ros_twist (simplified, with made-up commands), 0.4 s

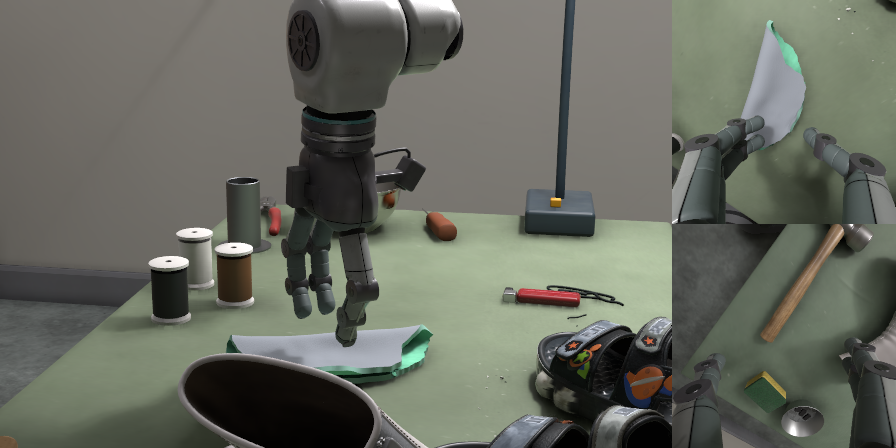R 677 34 144, 0 0 -100, 0 100 0, 126, tips 0 -75 146, 12 74 147, -12 74 147. L 351 555 65, -10 1 -99, 99 -12 -10, 42, tips 0 30 145, 12 -29 147, -12 -29 147. Camera 1051 92 367, -80 54 -26, 56 83 0

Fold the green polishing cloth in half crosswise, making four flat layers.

right_twist: {linear: {x: 0.000, y: 0.000, z: 0.000}, angular: {x: 0.00, y: 0.00, z: 0.00}}
right_gripper: {position: 0.126}
right_thumb: {thumb_x: 0.000, thumb_y: 0.000, thumb_z: 0.000}
right_index: {index_x: 0.000, index_y: 0.000, index_z: 0.000}
right_middle: {middle_x: 0.000, middle_y: 0.000, middle_z: 0.000}
left_twist: {linear: {x: -0.047, y: -0.029, z: 0.021}, angular: {x: 0.00, y: -0.16, z: 0.68}}
left_gripper: {position: 0.043}
left_thumb: {thumb_x: 0.000, thumb_y: 0.000, thumb_z: 0.000}
left_index: {index_x: 0.000, index_y: 0.000, index_z: 0.000}
left_middle: {middle_x: 0.000, middle_y: 0.000, middle_z: 0.000}
